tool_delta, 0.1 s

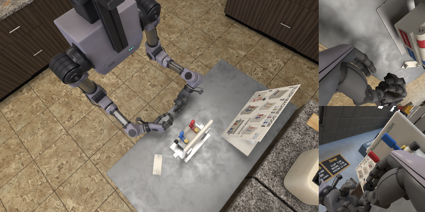R -17 1033 407, 71 -3 71, 68 -26 -69, 17, tips 15 30 124, 22 63 125, 5 62 125, -12 43 55, -28 40 51. L 26 1033 450, -71 0 -71, -3 -100 4, 38, tips 15 -20 125, 23 -73 125, 5 -73 125, -11 -40 66, -27 -38 60. Base. Camera 2010, -7 91 42, 100 7 0

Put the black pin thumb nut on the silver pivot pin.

R500500499500500500485t502513496i499491497m500495498r500500500l500500500 L501500518500500500501t500500500i500500500m500500500r500500501l500499500 B500500500
